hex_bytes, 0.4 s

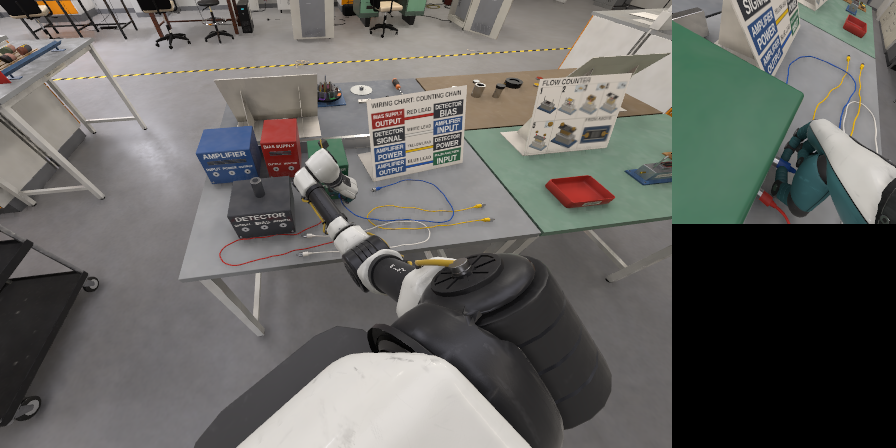R 13 630 615, -25 94 22, 96 21 19, 2, tips 18 34 107, 19 56 109, 7 45 63, -10 43 56, -22 42 51. Base. Head -38 52. Camera 1536, 0 79 61, 100 0 0

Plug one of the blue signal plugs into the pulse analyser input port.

7F07F582E7E496C867D577E97628167DC8C28118007FD83D8027EA8377FC7F881C800800800800800
